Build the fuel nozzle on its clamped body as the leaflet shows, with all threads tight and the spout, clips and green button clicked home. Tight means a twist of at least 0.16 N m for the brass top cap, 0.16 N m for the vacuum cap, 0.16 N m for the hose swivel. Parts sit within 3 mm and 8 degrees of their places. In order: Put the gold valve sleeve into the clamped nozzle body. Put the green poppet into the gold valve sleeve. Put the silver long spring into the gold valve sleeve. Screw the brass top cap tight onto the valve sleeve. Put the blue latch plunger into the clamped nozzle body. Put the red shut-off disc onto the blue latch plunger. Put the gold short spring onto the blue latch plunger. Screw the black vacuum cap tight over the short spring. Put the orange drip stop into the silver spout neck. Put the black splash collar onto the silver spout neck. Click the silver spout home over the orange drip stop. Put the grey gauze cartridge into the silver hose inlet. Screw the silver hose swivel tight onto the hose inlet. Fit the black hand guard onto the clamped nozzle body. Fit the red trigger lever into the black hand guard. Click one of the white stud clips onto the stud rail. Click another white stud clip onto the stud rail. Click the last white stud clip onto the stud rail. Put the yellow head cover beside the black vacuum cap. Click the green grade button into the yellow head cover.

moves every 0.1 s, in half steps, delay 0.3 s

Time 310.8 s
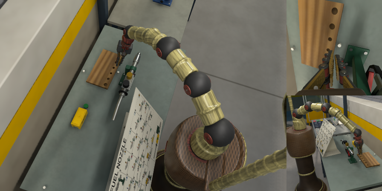C563 R492852493469593480594527482003e556726431

R557432397453548537500
R564442390450546536500
R564444390445542537500
R564446390443536537500
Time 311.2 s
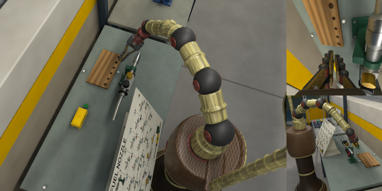C563 R499834481439573468574538445003e571710430

R562448391440534537500
R559462396441532535500
R553484405445534533500
R539528424451540528500
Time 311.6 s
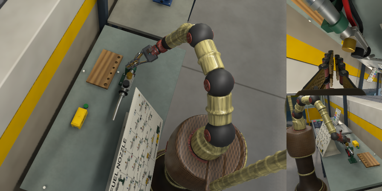C563 R512823460416543468545526415003e585704427

R529572442457548523500
R518608455459552519500
R513620462461554518500
R510620467466552519500
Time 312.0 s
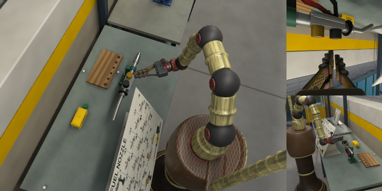C563 R521824443403516483518499402003e593714430

R507608469471550518500
R497580480478538514500
R486550488485524509500
R482520499e460532501
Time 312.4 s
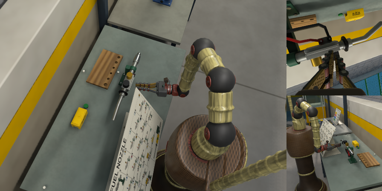C563 R524848437401504516484474405003e590744433

R486504501
R492496503500502500500
hold
hold
